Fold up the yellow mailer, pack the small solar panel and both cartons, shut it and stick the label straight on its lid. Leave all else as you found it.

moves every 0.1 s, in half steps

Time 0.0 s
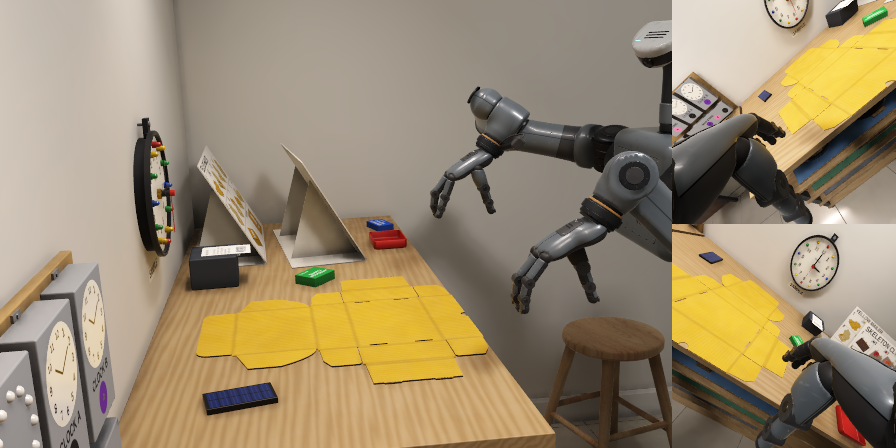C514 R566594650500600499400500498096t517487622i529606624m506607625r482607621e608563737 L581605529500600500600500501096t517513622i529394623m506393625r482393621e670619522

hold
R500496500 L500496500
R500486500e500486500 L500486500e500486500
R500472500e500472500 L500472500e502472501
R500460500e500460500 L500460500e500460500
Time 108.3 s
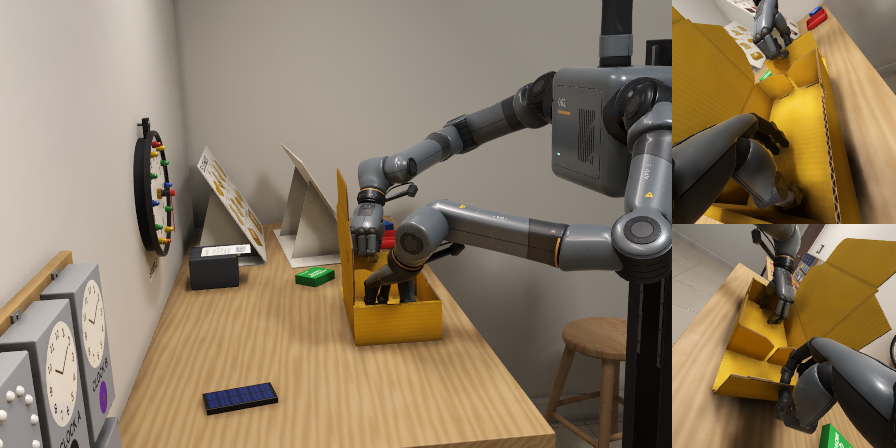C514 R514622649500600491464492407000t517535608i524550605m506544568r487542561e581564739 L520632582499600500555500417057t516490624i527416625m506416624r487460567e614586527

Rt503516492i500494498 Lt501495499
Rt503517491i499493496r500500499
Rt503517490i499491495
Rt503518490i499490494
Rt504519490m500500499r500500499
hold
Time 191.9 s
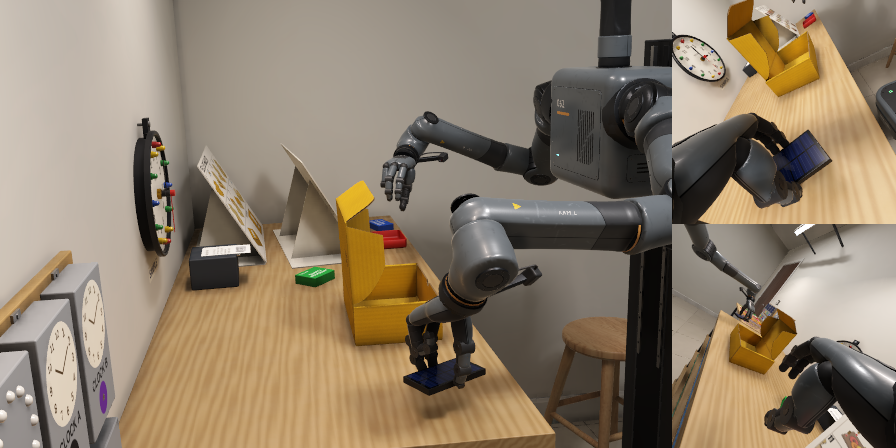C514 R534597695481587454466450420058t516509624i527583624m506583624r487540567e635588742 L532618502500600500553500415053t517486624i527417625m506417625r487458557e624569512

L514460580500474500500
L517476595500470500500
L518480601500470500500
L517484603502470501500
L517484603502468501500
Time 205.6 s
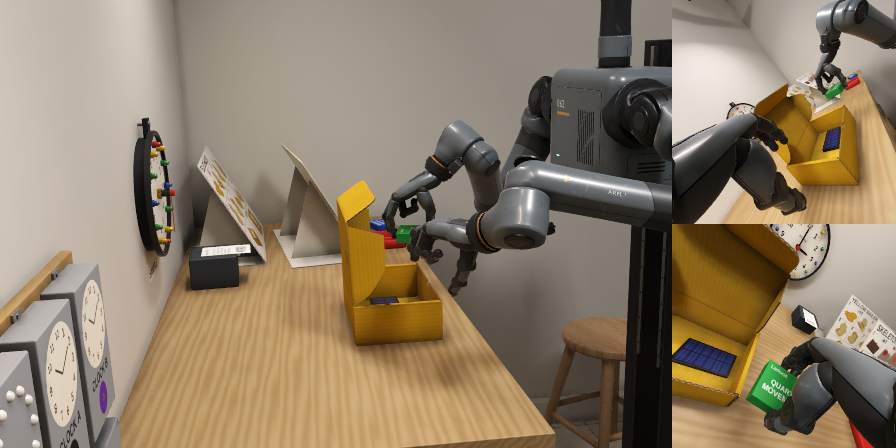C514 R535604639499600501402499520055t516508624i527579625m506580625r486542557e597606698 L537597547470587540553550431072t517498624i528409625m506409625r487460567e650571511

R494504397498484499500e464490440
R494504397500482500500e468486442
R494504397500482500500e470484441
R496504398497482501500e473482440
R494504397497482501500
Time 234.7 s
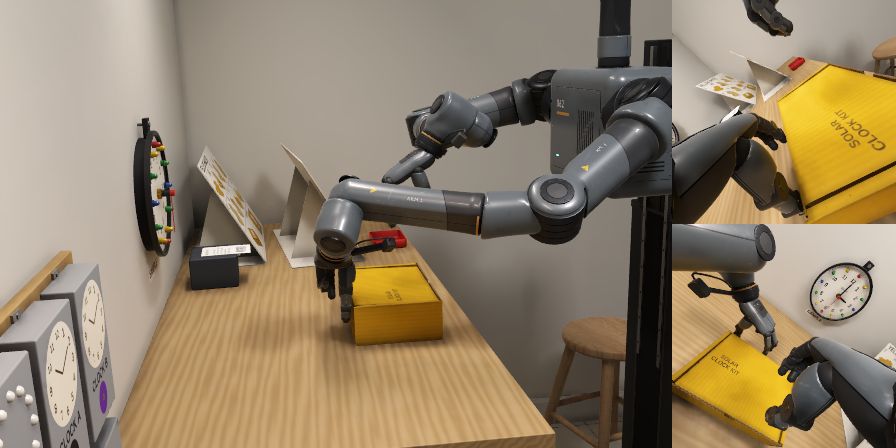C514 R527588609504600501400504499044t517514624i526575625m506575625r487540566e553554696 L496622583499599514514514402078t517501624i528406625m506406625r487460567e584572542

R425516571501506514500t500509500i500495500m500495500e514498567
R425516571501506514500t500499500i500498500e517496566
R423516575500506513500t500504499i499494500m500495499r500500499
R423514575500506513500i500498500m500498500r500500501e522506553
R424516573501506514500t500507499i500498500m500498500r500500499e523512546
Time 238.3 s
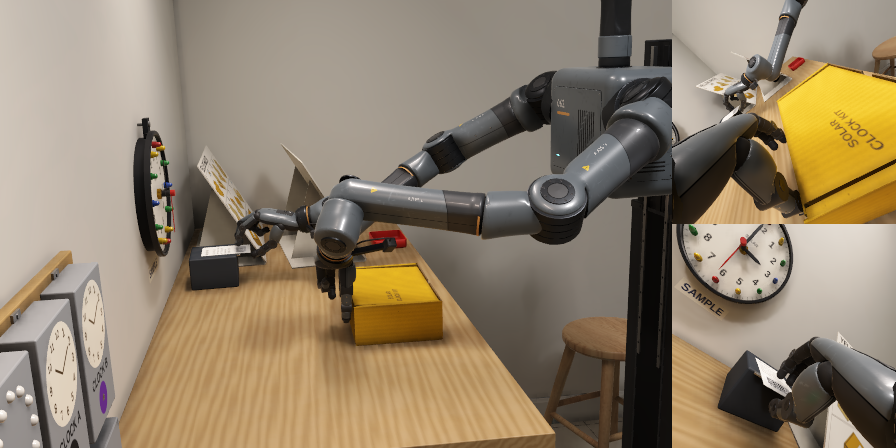C514 R442616679433573510428432510029t517524623i526569625m506569625r487540567e566572714 L496622583499599514515514402078t517501624i528406625m506406625r487460567e584572542

Ri500495500m500495500
Rt500503500i500495500m500495500
Rt500503500i500495500m500495500
Rt500503500i500495500m500495500
Rt500503500i499495500m500495500
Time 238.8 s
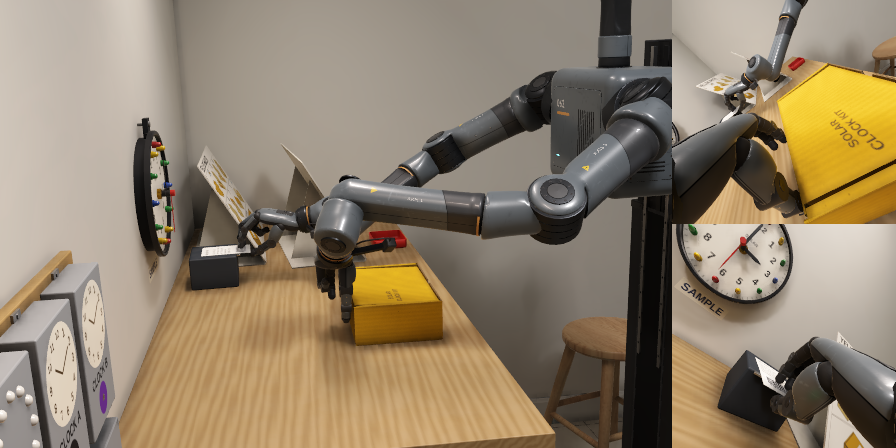C514 R442616679433573510428432510016t517529623i525561625m506561625r487540567e566572714 L496622583499599514514514402078t517501624i528406625m506406625r487460567e584572542

Rt500503500i499494500m500495500
Rt500504500i499494500m500495500
Rt500504500i499494500m500495500
Rt500505500m500500499
Rt500502500i500498499m500498499
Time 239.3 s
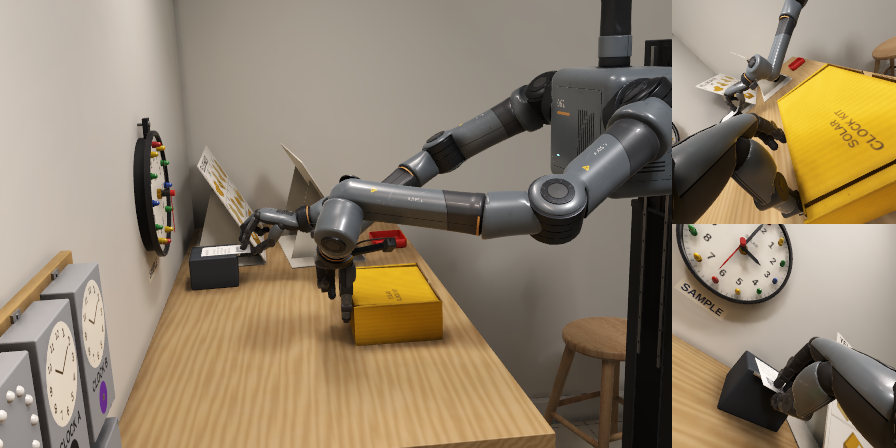C514 R442615679432573510428432510007t517531624i524554625m506556625r487540567e566572715 L496622583499599514514514402078t517501624i528406625m506406625r487460567e584572542

Rt500507498i500496498m500496498r500500499
Ri500495498m500496499r500500497
hold
Ri500497499r500500497
Rt501507498
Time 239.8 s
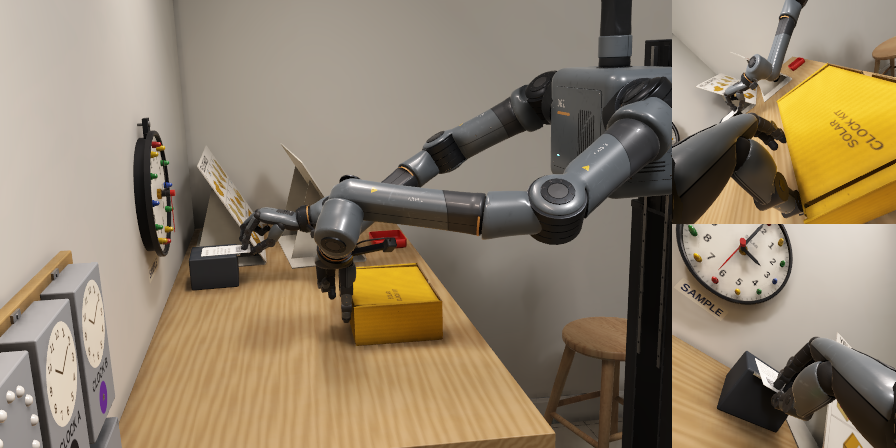C514 R442615679432573510428432510005t517532624i524552624m506555625r487540564e566572715 L496622583499599514514514402078t517501624i528406625m506406625r487460567e584572542

Rr500501498
hold
R500500500
R500496500t501508498i500497499m500496498
R502490501t501508498i500496499m500495498
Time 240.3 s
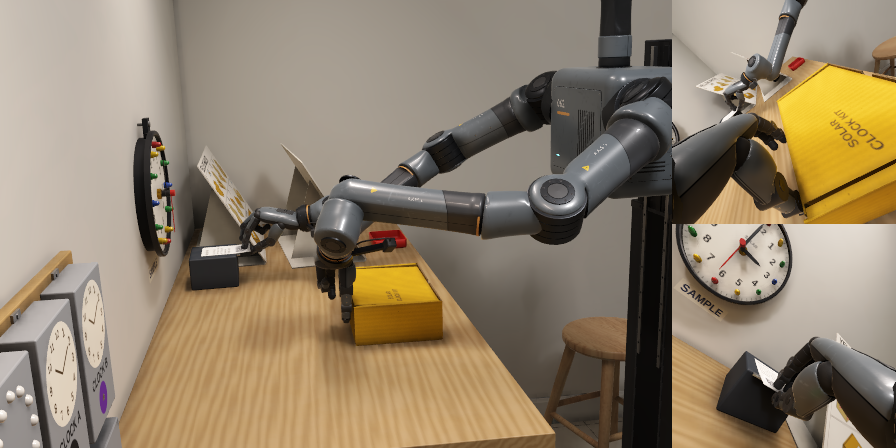C514 R442615679432573510428432510003t517534623i524552624m506555624r487541562e566571715 L496622583499599514514514402078t517501624i528406625m506406625r487460567e584572542

R504486502t501510497i500495498m500494497
R506486501i500494498m500494498
R506490501t500509497i499493497m500493497r500500499
R504494500t501510497
Rt501511497i499492497r500500499
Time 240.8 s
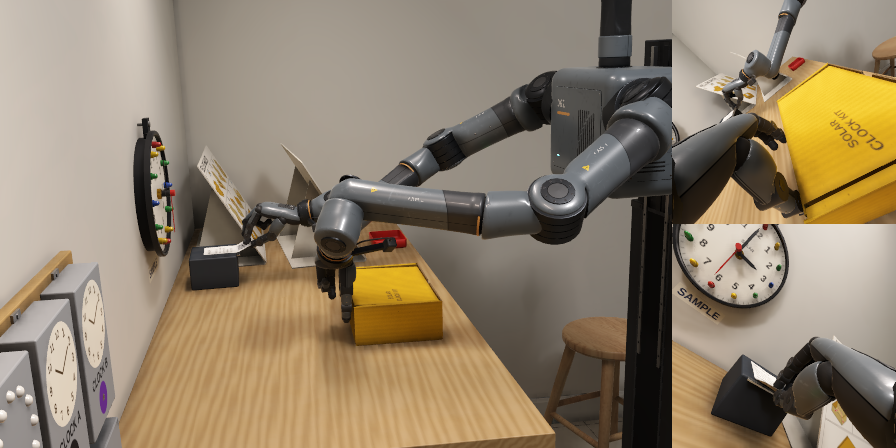C514 R443612679432573510428432510000t517537623i524550624m506552624r487541561e566570717 L496622583499599514514514402078t517501624i528406625m506406625r487460567e584572542

Rt501512496m500495497r500500499
R503500499t501513496i499491497m500494498 L497496496
R515490501 L484478475
R529478504t502515495i499491496m500493497r500501499 L472454455
R540468506t502516494i499489495m500491495 L488432455
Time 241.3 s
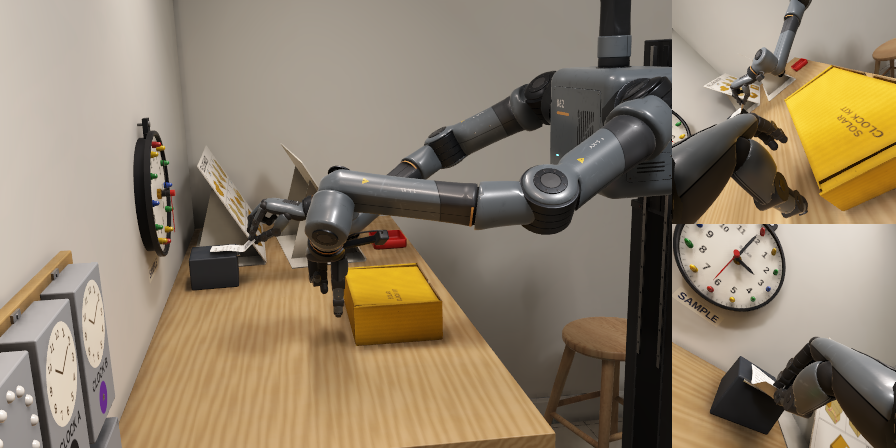C514 R447609679433573510428432510000t516538622i524550624m506551624r487542560e568570721 L492615576499599514515514402078t517501624i528406625m506406625r487460567e581568543

R545466506t502516494i499488495r500500498e519480544 L512424465498498499500t500497500i500501500m500503500
R541454504t503517494i499487495e516472543 L537436477493494501500t500492500i499507500m500508500e538494441
R535442503e516470538 L561456492487492500500t500488500i499510500m500512500e557504433
R529432502t503519492i499486494m500491495r500501499e513468534 L581474505483490498500t500489500i499510500m500512500e567510434
R527430496e510468528 L584486513483488498500t500489500i499510500m500512500
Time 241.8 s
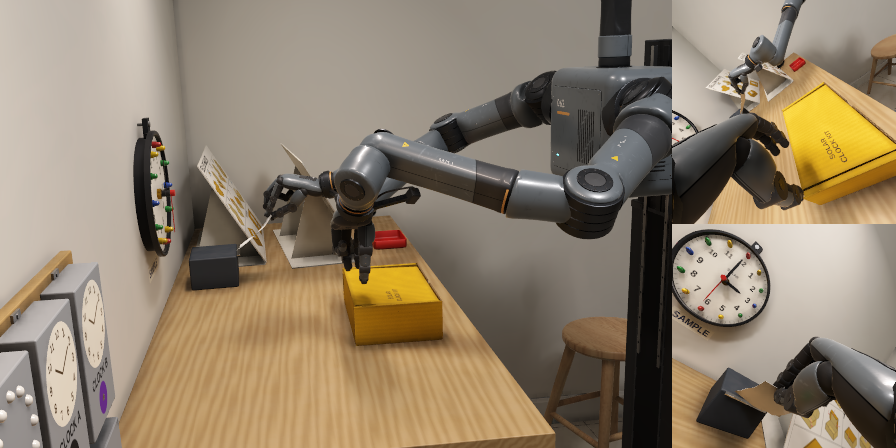C514 R457594680433573510428432510000t516538623i524549625m506550623r487542558e573562732 L507602573499600503522503402054t517488624i527417625m506420625r487460567e593567528

R537446477501500503500t503522491i499485493m500490495r500501499e507478517 L555494512488494496500t500490500i499510500m500512500
R548468453 L520498506496498498500t500491500i499512500m500512500
R555488436501500503500 Lt500491500i499513500m500512500
R560498426503500504500 Lt500490500i499514500m500510500
R565500421503500504500e487520477 L498498499t500490500i499508499m500505500
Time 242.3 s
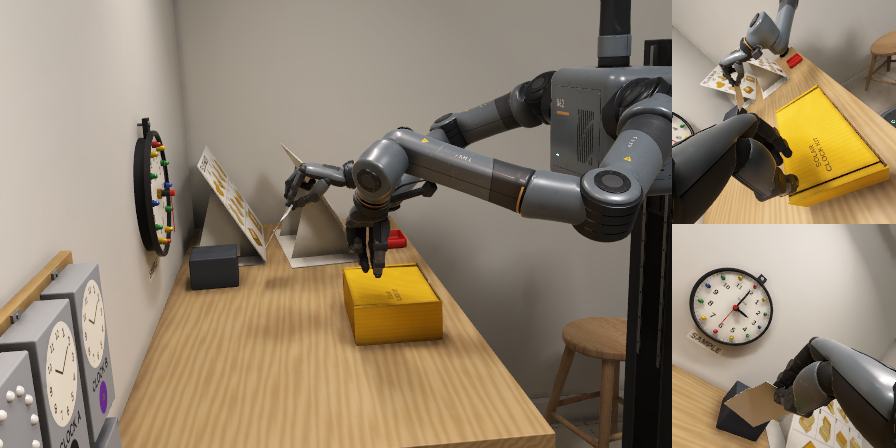C514 R472588664431571511429430509000t516538623i524549624m506550624r486543557e573562732 L512602574500600500524500403020t517474624i525437625m506438625r487460567e598567523

R567500422503500504500e486522472 Lt500497499i500504499m500503499
R567498422e486524467 Lt501486496i499510497m500509497r500500498
R567500422501500503500e484526462 Lt500497500i500501500m500501500r500499500
R564500423503500504500e483528457 Lt501494498i500502499m500502499r500500499
R564500423503500504500e484530450 Lt502485495i499506498m500506497r500500497
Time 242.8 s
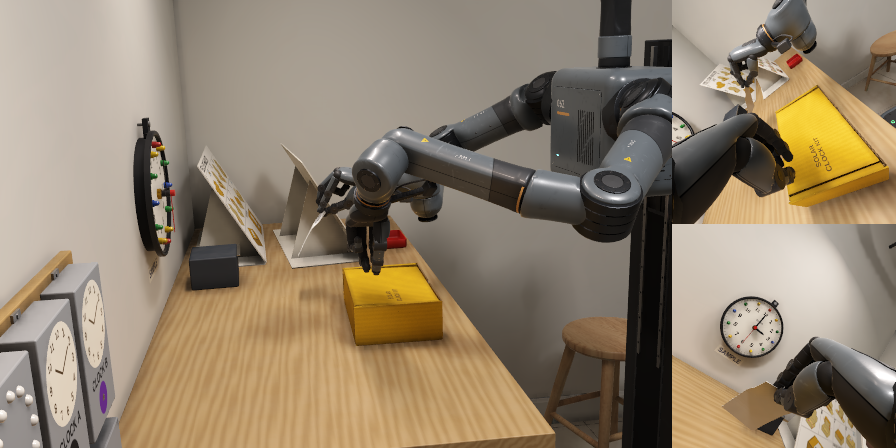C514 R490588643428569512432427507000t516538623i524549624m506550624r486543557e569569723 L512601574500600500524500403004t517463622i524442623m506443623r487460566e598567523

R566498424503500504500e485528444 Lt500502501i500499501m500499501r500500501
R567500422e485528440 Lt500498500i500501500m500501500r500500499
R567500422503500504500e485528435 Lt499509503i500495501m500494502r500500502
R564500423e490526431
R564500423503498504500e491522427
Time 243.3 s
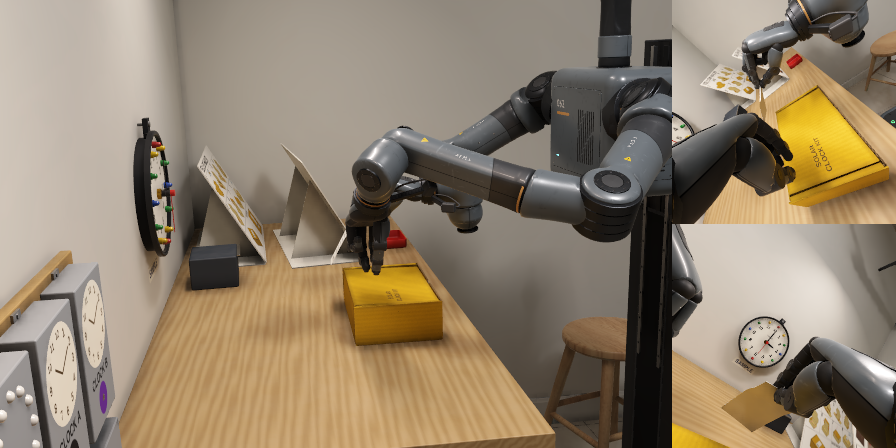C514 R508588621426566513434425506000t516538623i524549624m506550624r486543557e565577705 L512601574500600500524500403009t517466623i525440624m506440624r487460566e598567523

R566500424e495520425 Lm500499501
R566500424503500504500e508532418
R561498428e527546421
R537500456e524534452
R512500486t504522491i499484493r500500499e510512485
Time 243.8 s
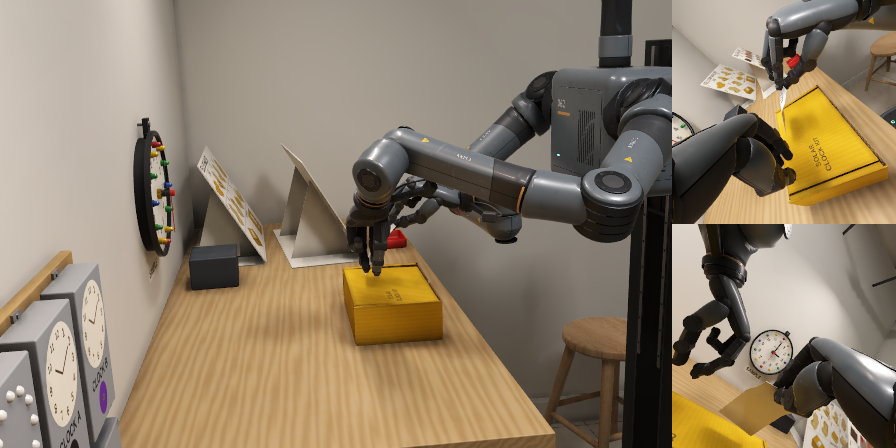C514 R522588604425564515435424504000t516538623i524549624m506550624r486543557e568585686 L512601573500600500524500403011t517467623i525440624m506440625r487460566e598567523

hold
hold
R499500502
hold
L503500499
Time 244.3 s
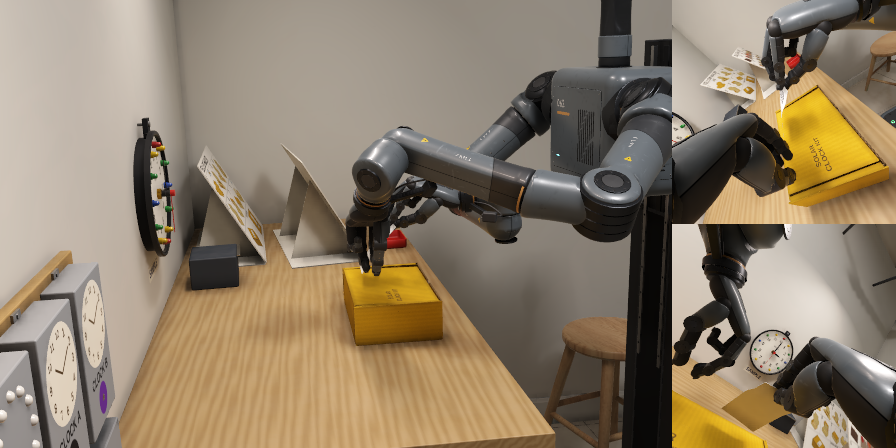C514 R522588605425564514435424504000t516538623i524548624m506549624r486543556e568585686 L512601574500600500524500403011t517467623i525440624m506440625r487460566e598567523

hold
hold
hold
hold
R499506497504498502500
R497512494508494502500e507508504
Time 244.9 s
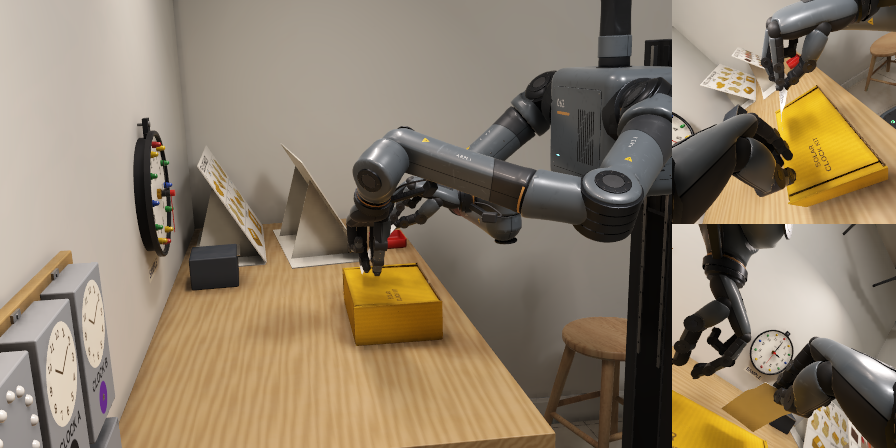C514 R522589604425564514436423503000t516538623i524548624m506549624r486543556e568585686 L512601574500600500524500403011t517467623i525440624m506440625r487460566e598567523

R497516494509492500500e512514504
R498518495509494500500e510512503
R502520496
R507524499503498499500
R518526501
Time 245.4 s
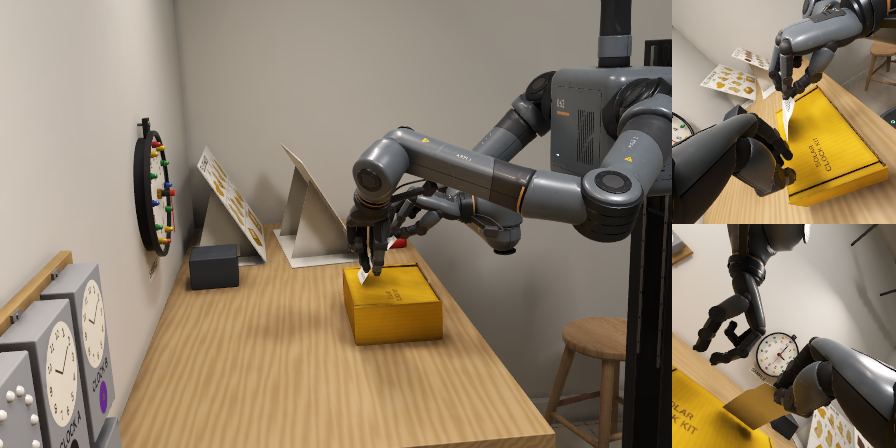C514 R522594603424563515436424495000t516538623i524548624m506549624r486543556e571588687 L512601574500600500524500403011t517467623i525440624m506440625r487460566e598567523

R526524503
R526526503e522522501
R522530501e531530501
R518532501t505523491e527524501
R515532501
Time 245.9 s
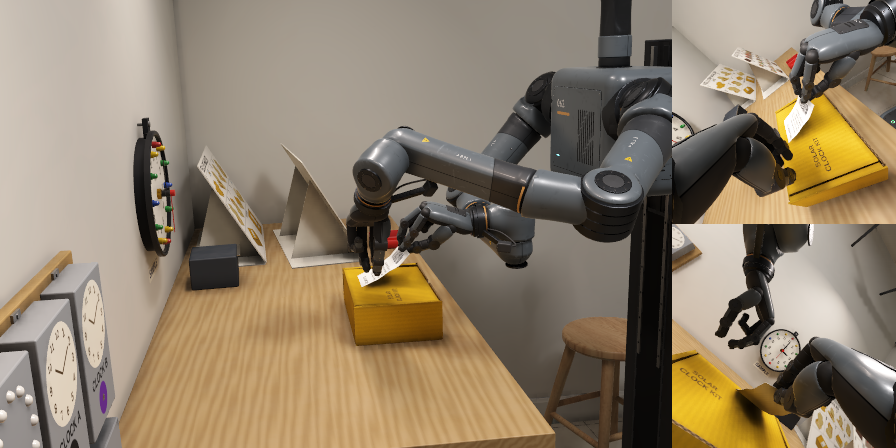C514 R528602604424563515436424495000t516538623i524548624m506549624r486543556e577594687 L512601574500600500524500403011t517467623i525440624m506440625r487460566e598567523

R511532501
R506530501
R504516500
hold
R500500500
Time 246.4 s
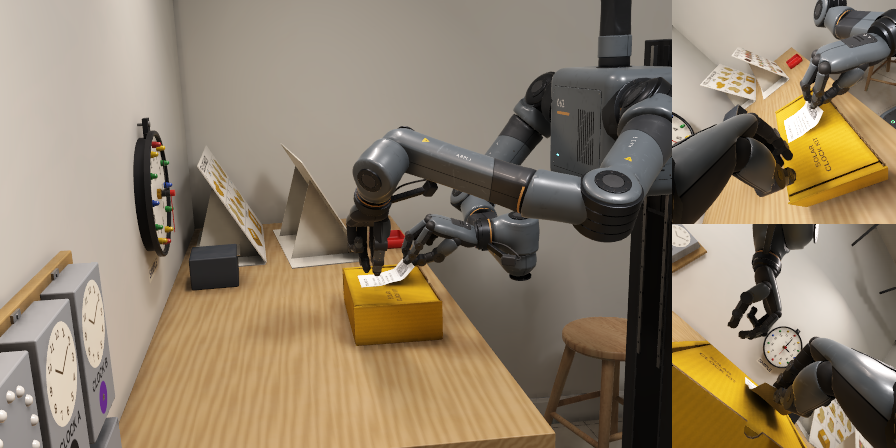C514 R530608604424563515436423495000t517538623i524548624m506549624r486543556e579596687 L512601574500600500524500403011t517467623i525440624m506440625r487460566e598567523

hold
L501500507
L497506539
L494512574
R499500502 L492514591
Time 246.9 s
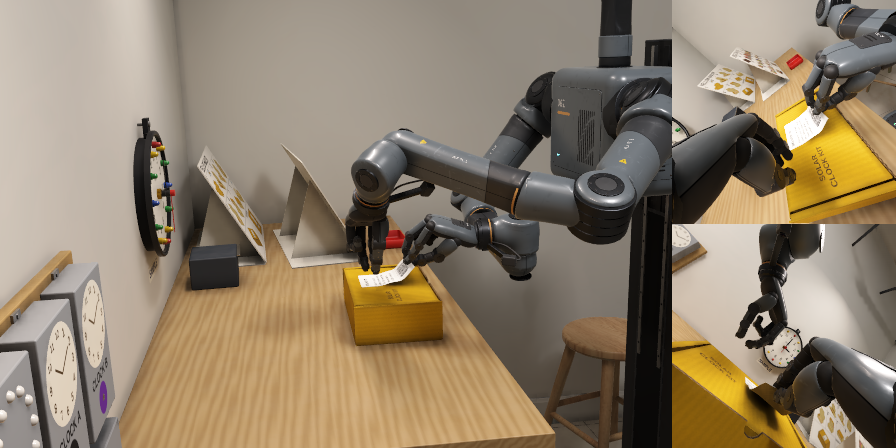C514 R530608604424563515436424495000t517538623i524548624m506549624r486543556e579596687 L511603582500600500524500403011t517467623i525440624m506440625r487460566e596569526

L493514594
L494516588
L495520577
L497532548
L499542518
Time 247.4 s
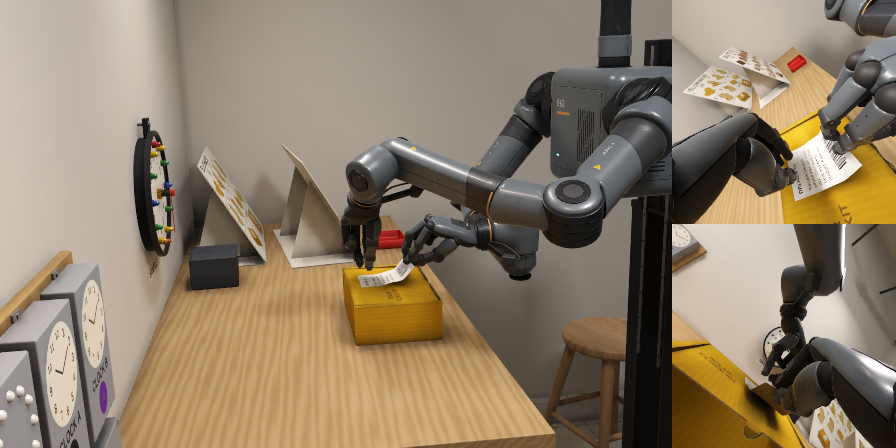C514 R530608604424563515436424495000t517538623i524548624m506549624r486543556e579596687 L510609603500600500524500403011t517467623i525440624m506440625r487460566e589573536

L501542503
L501536498
L500520500
hold
hold
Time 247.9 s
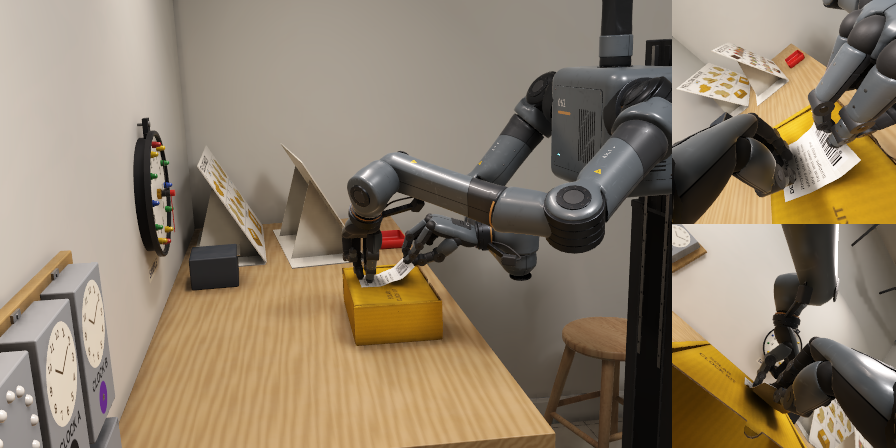C514 R530608604424563515436423495000t517538623i524548624m506549624r486543556e579596687 L510614603499600500524500403011t517467623i525440624m506440624r487460566e590575537

hold
L501516498
L501518498m500499500
Lt499499500
Lt499499501
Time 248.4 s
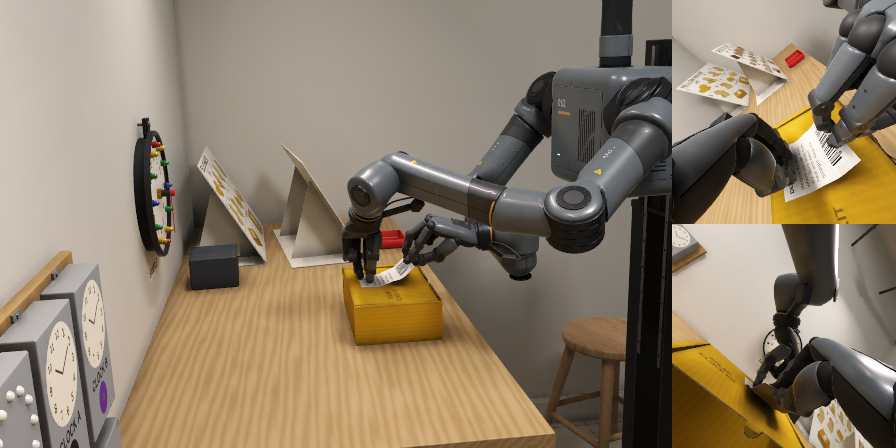C514 R530608604424563515436423495000t517538623i524548624m506549624r486543556e579596687 L510614604499600500524500403011t517467623i525439624m506440624r487460566e590575537

Ri499484492m500492495 Lt500497500m500501500
L500520500t500494498i500502499m500503499r500500498
Rt504518494i499488495m500494497 Lt500501500i500500501m500500501r500500501
R496500498t501506498i500496498m500498499 Li500500501m500499501r500500501
R494498499t500499500i500499500m500500499 Lm500498501
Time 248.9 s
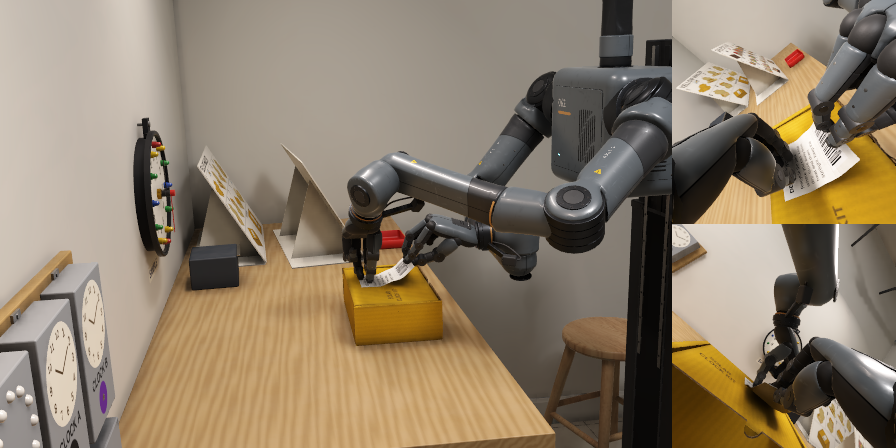C514 R530608604424563515436423495000t517537623i524549624m506550624r486543556e579596687 L510614603499600499524500403009t517467623i525442624m506442624r487460567e590575537

R494496499t500499500i500501501m500501500 Li500498501
R494498499t500499500i500503501m500502500 Li500497501m500497501
R494498499t500498499i500503500m500503500 Li500496501
Ri500502500
R504500500t501491500i501513502m500510501r500499503 Lt499500501i500495501m500497501
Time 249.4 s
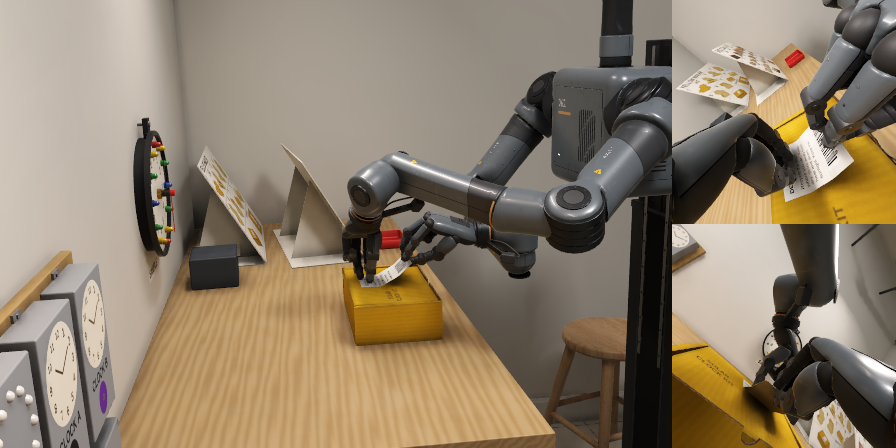C514 R529607604424563515436423495001t516534623i524551625m506553624r486543556e578596687 L510614604499600500524500403009t517467623i525442624m506441624r487460567e590575537

R517502502t501485500i502519501m500515501r500498506e515512501
R526502503t501485500r500498508e522518501
R534500500t499489499i501506498m500507500r500499506e526520498 L501520498i500497500
R543498500i500501499r500500504e535524498 Lt498502500
R549498501498500499500t499499500r500500502e539526499
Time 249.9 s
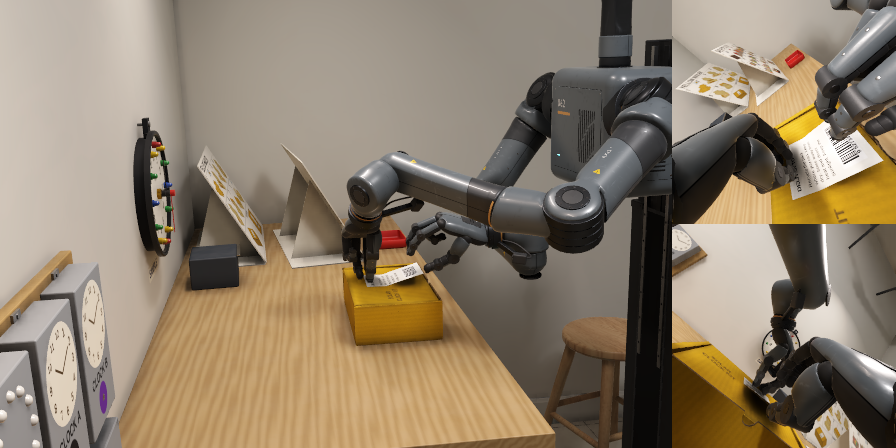C514 R537607604424563515436423495035t517517623i525568625m506568624r487540565e585600688 L510614604499600500524500403010t518464624i525438625m506438625r487460567e590575537

R529502502t499506501e526518498 Lt497503500
Rt500508501r500500501 Lt497504500i500499500m500501500
Rt500507500 Lt497504501i500500501
Lt497504501
hold
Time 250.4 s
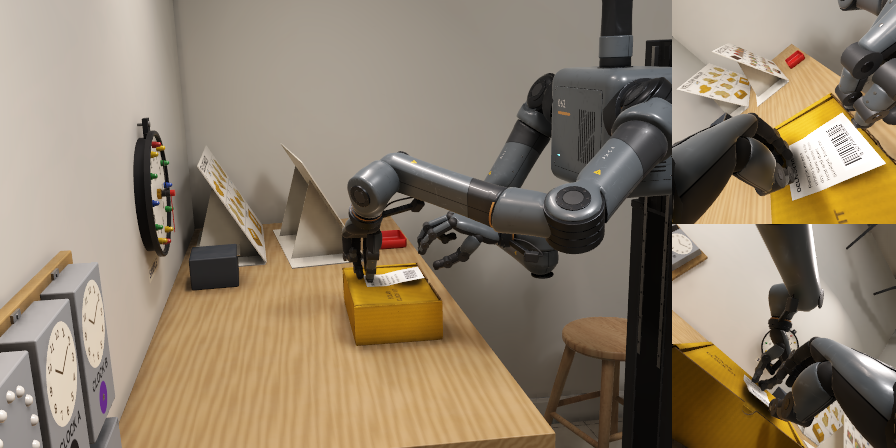C514 R541607605424563515436423495027t517524623i525568625m506568624r487540567e588602688 L510614604499600500524501403010t518466623i525439625m506439625r487460567e590575537

hold
R495502497 Lt497504501i500499500
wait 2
R496502500
Lt498505501
Li500501500
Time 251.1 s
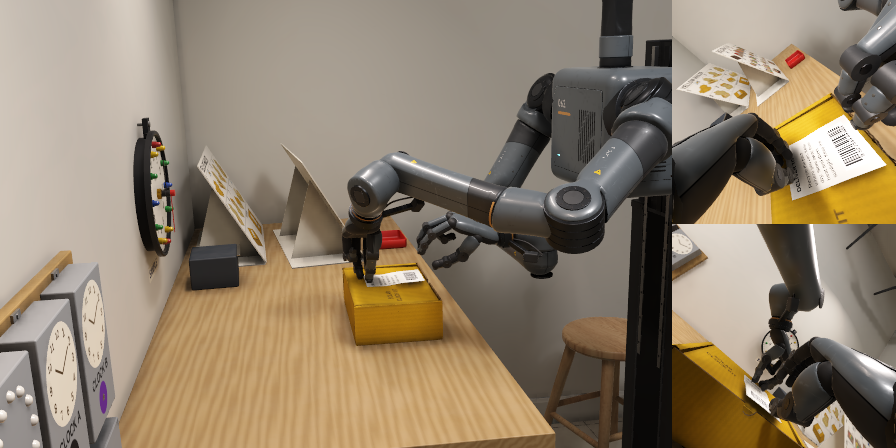C514 R540607604424563515436423495027t517525623i525568625m506568624r487540567e588602687 L510614604499600500524500403010t516466623i525439625m506439625r487460567e590575537

R506484510e514508508 L500508496
R523450528e541522520 L500484496
R528440549501494498500t500494500i501506500m500507500e545520547 L514474496t499505501
R519456565502482496500t500488500i501512500m500512500 L539478503t501500500
R509478575502472492500t500484500i501516500m500516500 L559492504t502497500
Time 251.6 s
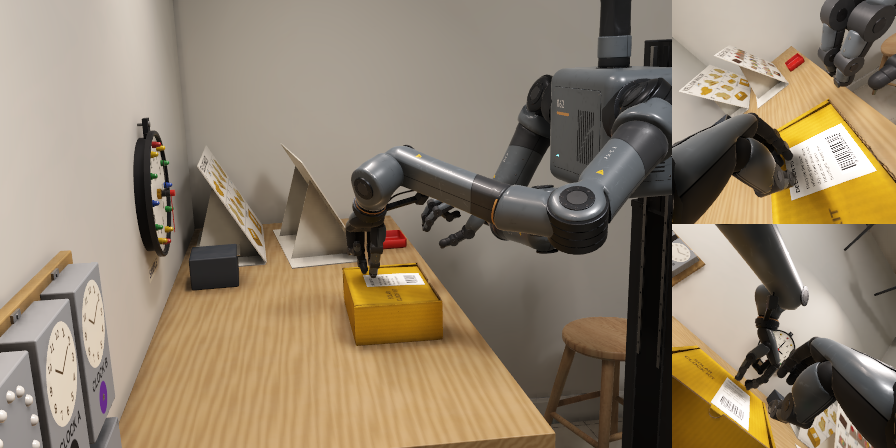C514 R545597613424565510435425490039t517519623i526575625m506574624r487540567e595605698 L514611603500600500524500403014t515470624i525440625m506439625r487460567e592575534

R500494580503466490500t500483500i502517500m500517500 L562498506t502497499
R496500580503466490500t500483500i502516500m500517500 L547508505
R496500580501466489500e516406652 L522518501
R494502579502464488500 L504524500
R489502580504464488500e543358635 L498526499
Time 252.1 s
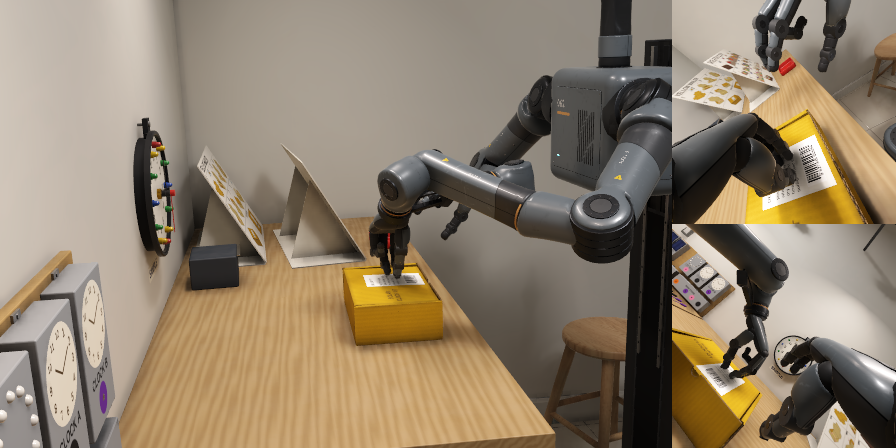C514 R545596635432573487434433467082t517497623i528596625m506596625r487540567e599583739 L524614604500600500524500403011t517467623i525440625m506439625r487460567e599577530

R486502577503468490500e583382604 L500522500
R484502568503470490500e587396574 Lt500499500
R479504564503472490500
R474504556502476492500 L500502500
R472504553501478494500 L500488500
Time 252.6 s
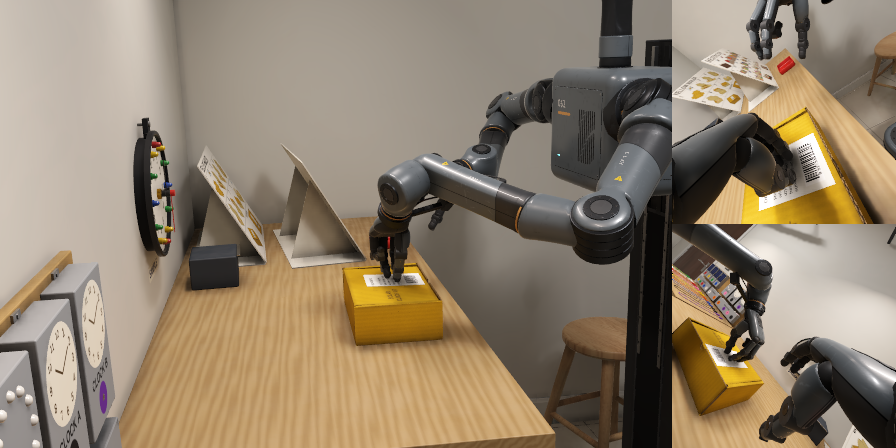C514 R540596653445579471440439448083t517497623i528596625m506596625r487540567e615550758 L524615605500600500524500403011t516467623i525440625m506440624r487460567e599578530

R472502548501478494500 L500476500500498500500
R474500545501478494500 L509474500
R470500547503482495500 L526486503500500500500e510492485
R469502554504486493500 L539496503
R470500547501484494500 L542500502
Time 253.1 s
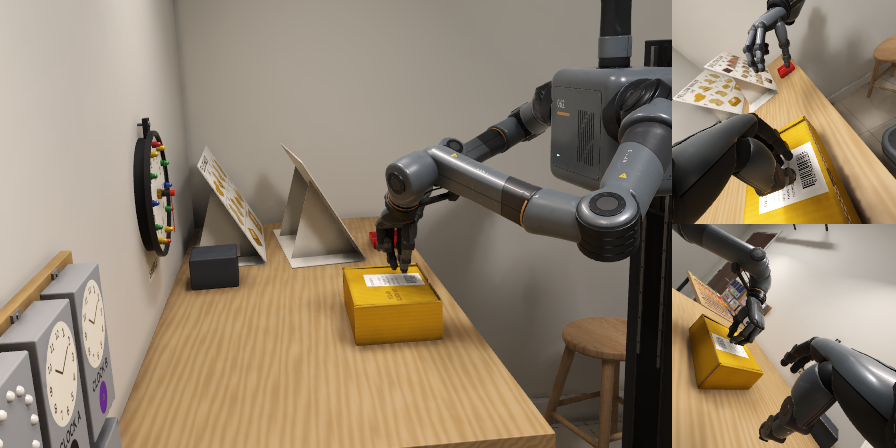C514 R533597666457582463448444436083t517497623i528596625m506596624r487540567e631562757 L528610605500600500524500403010t517466623i525440625m506439625r487460567e601576527

R464500549502478492500 L531506501
R454502564503470490500 L515516501
R446502580501466489500 L504526500
R442502582502464488500e426512490 L499528502
R455500567503470490500 L499522502
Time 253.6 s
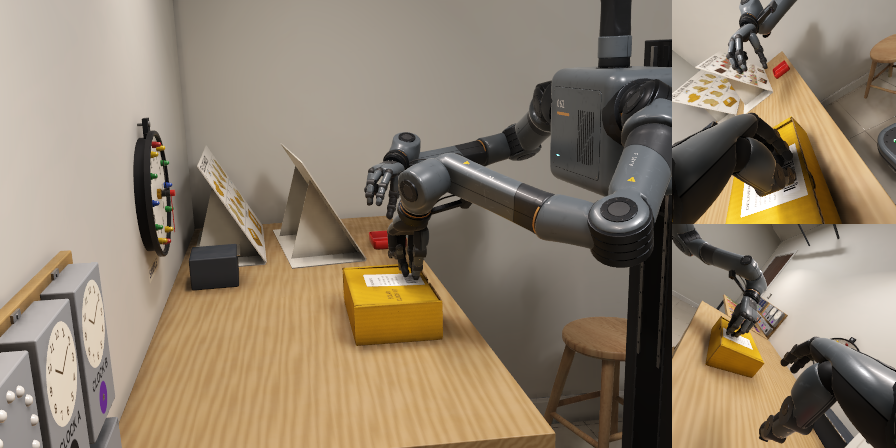C514 R521597684476586455463449423083t517497623i528596625m506596624r487540567e621573752 L533615605500600500524500403010t517466623i525440625m506440624r487460567e605578526

R478498532501484494500
R496502507
hold
hold
R498500499
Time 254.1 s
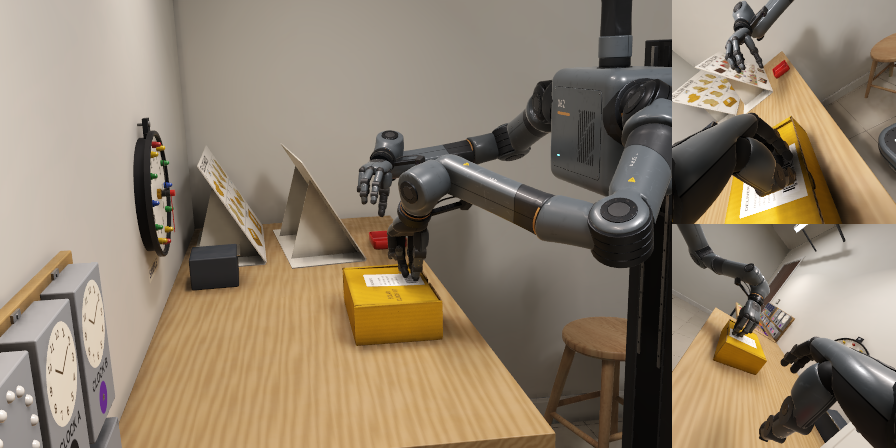C514 R518597689481587454467450420083t517497623i528596625m506596624r487540567e616572752 L533615605499600500525500403010t517467623i525440625m506440624r487460567e605578526

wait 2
Li500499500
R500500500
Lt499500501
R500500500
hold
L499512497
L499508497t500501500
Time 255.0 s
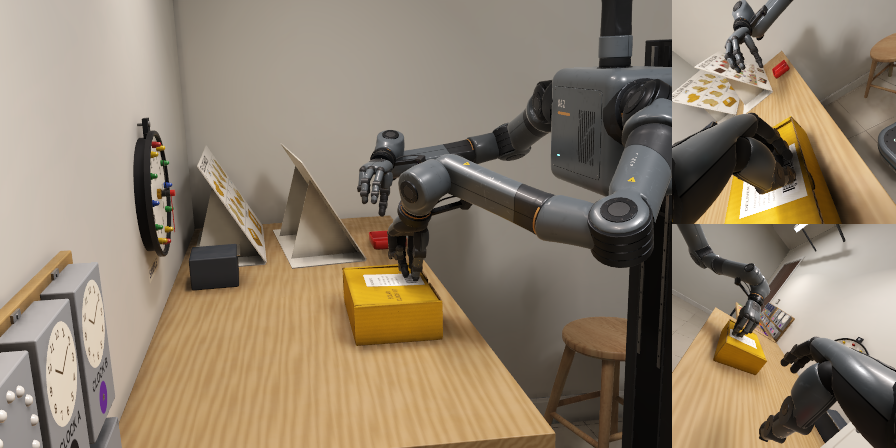C514 R519597689481587454467450420083t517497623i528596625m506596624r487541567e616572752 L533615605499600500524500403010t517466624i525439625m506440625r487460567e605578526

L499476497
L498438495t500503500i500499500m500499500
R500498500 L502430476505496503500t500508500i501494500m500493500
L507450449512490507500t500512500i501488500m500488500
L509472425519486508500t500516500i501484500m500484500
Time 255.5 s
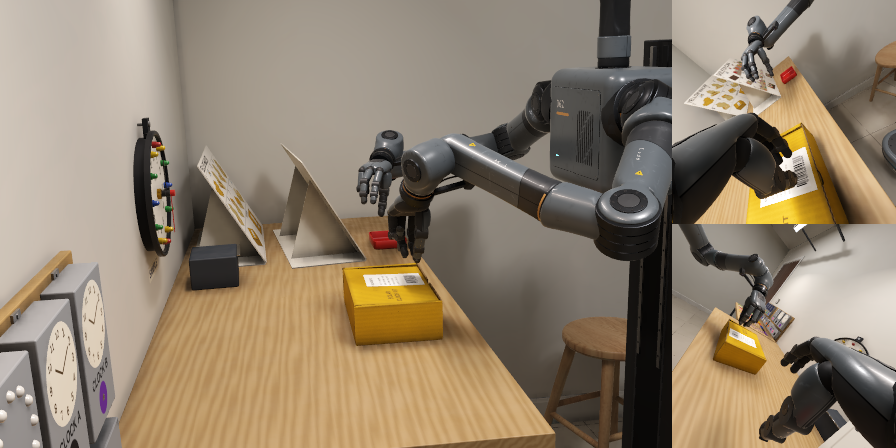C514 R518597689481587454467450420083t517497623i528596625m506596624r487541567e616572752 L533603600497600504528505404024t516473624i525433625m506433625r487460567e608574521

L508484409520484509500t500517500i502483500m500483500
L508490405522482510500t500518500i502483500m500483500
L510492405522482510500t500518500i502483500m500483500
L510492405522482510500t500514499i501487500m500487500
L510492405519482510500
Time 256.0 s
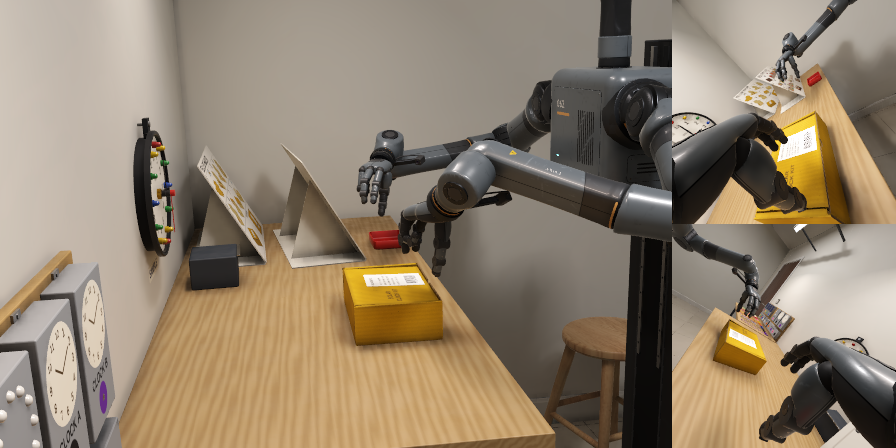C514 R518597689481587454467450420083t517497623i528596625m506596624r487541567e616572752 L535599575485596524542528414078t516500624i528406625m506406625r487460567e632573512

L508494405519482510500
L507494406522482510500
L509494407522482510500
L509494412520484509500
L506496442513490505500
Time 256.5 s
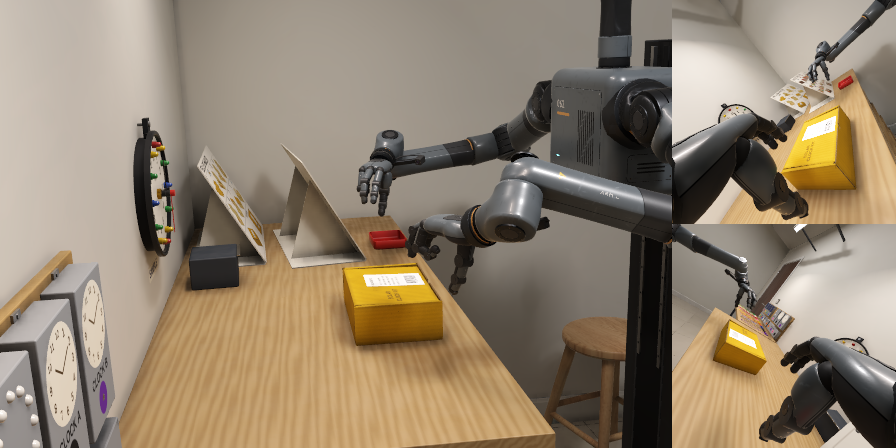C514 R518597689481587454467450420083t517497623i528596625m506596624r487541567e616572752 L537597549471587539552549430083t516503623i528403625m506403625r487460567e649578514

hold
hold
hold
hold
L500500500
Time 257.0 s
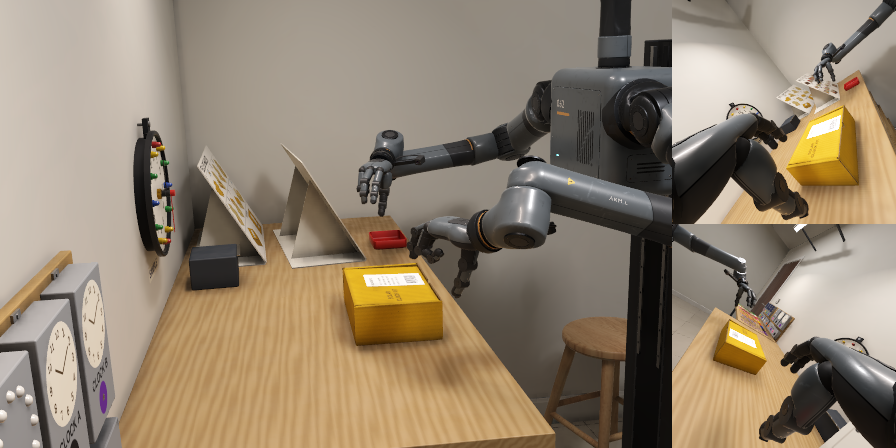C514 R518597689481587454467450420083t517497623i528596625m506596624r487540567e616572752 L537597547470587540553550431083t516503623i528403625m506403625r487460567e649579515

hold
L497500501
hold
hold
hold
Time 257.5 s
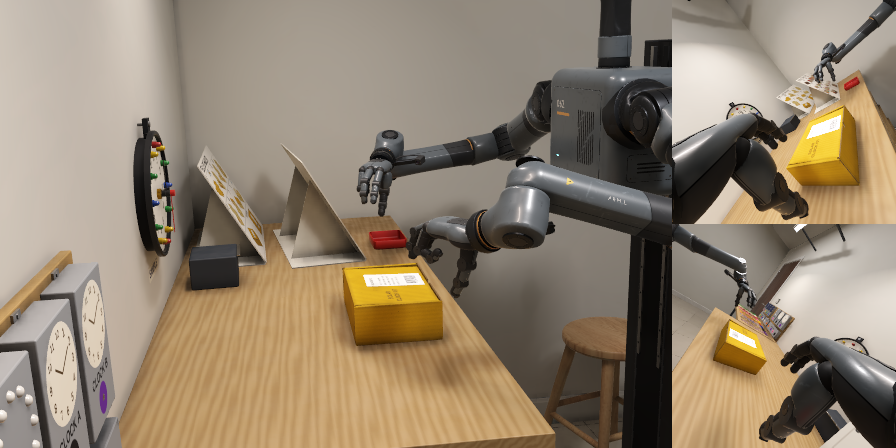C514 R518597689481587454467450420083t517497623i528596625m506596624r487540567e616572752 L537597547470587540553550431083t516503623i528403625m506403625r487460567e649579515

hold
hold
hold
hold
hold
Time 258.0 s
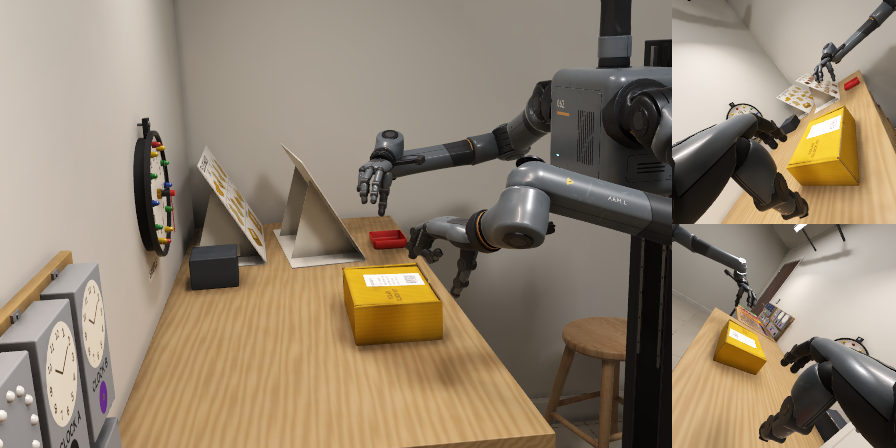C514 R518597689481587454467450420083t517497623i528596625m506596624r487540567e616572752 L537597547470587540553550431083t516503623i528403625m506403625r487460567e649579515

done
